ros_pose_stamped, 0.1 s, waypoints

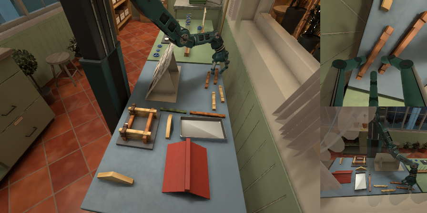R 504 333 46, 0 0 -100, -100 10 0, 43, tips 0 -30 152, 26 15 152, -26 15 152. Base. Camera 338 -671 666, -17 68 -71, 98 21 -3
pose: {position: {x: 0.5043, y: 0.3325, z: 0.0462}, orientation: {x: -0.671, y: 0.742, z: 0.003, w: 0.001}}
gripper: {position: 0.0430}
thumb: {thumb_x: 0.0000, thumb_y: -0.0298, thumb_z: 0.1525}
index: {index_x: 0.0256, index_y: 0.0148, index_z: 0.1522}
middle: {middle_x: -0.0259, middle_y: 0.0150, middle_z: 0.1523}
base: {forward: 0.0000, left: 0.0000, turn_left: 0.000}

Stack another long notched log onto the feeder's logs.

pose: {position: {x: 0.5054, y: 0.3311, z: 0.0279}, orientation: {x: -0.671, y: 0.742, z: -0.002, w: -0.001}}
gripper: {position: 0.0387}
thumb: {thumb_x: 0.0000, thumb_y: -0.0274, thumb_z: 0.1515}
index: {index_x: 0.0229, index_y: 0.0135, index_z: 0.1512}
middle: {middle_x: -0.0234, middle_y: 0.0132, middle_z: 0.1513}
base: {forward: 0.0001, left: 0.0000, turn_left: 0.000}
